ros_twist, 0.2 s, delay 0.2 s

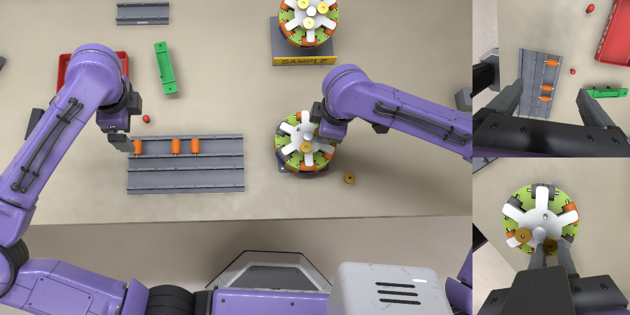R 465 -49 98, 0 0 -100, 99 -17 0, 24. L 438 365 175, 0 0 -100, 100 7 0, 94. Base. Camera 142 132 963, 29 1 -96, 5 -100 0

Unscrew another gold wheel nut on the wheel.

right_twist: {linear: {x: 0.015, y: 0.013, z: 0.000}, angular: {x: -0.01, y: 0.01, z: 2.09}}
right_gripper: {position: 0.021}
left_twist: {linear: {x: 0.000, y: 0.000, z: 0.000}, angular: {x: 0.00, y: 0.00, z: 0.00}}
left_gripper: {position: 0.094}
cmd_vel: {linear: {x: 0.000, y: 0.000}, angular: {z: 0.00}}
